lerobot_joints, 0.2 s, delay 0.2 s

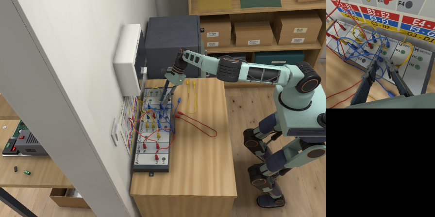R joints -16 69 -63 86 -79 -76 68, 683 -104 861, 44 36 -82, 65 -76 1, 28. Torso joints 329. Base. Camera 506 942 2005, 12 -65 -75, -99 -7 -10
{"j1.pos": -15.5, "j2.pos": 69.4, "j3.pos": -63.1, "j4.pos": 85.7, "j5.pos": -79.0, "j6.pos": -76.1, "j7.pos": 67.7, "grip.pos": 20, "t1.pos": 328.9, "forward.pos": 0.0, "left.pos": 0.0, "turn_left.pos": 0.0}

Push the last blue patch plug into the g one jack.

{"j1.pos": -26.5, "j2.pos": 67.3, "j3.pos": -72.9, "j4.pos": 93.3, "j5.pos": -86.4, "j6.pos": -68.7, "j7.pos": 61.4, "grip.pos": 20, "t1.pos": 328.9, "forward.pos": 0.0, "left.pos": 0.1, "turn_left.pos": 0.0}
